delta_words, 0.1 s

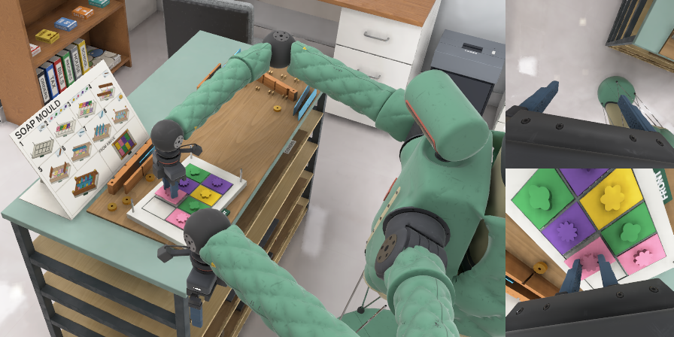R -183 1229 1212, 0 100 0, 59 1 -81, 31. L -43 1026 701, 0 100 0, 32 0 95, 110. Base. Camera 1289, 3 68 73, 100 -5 0

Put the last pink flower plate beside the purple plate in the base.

R right 1 down 4 tipaway 0 close 10 L near 1 B500500500
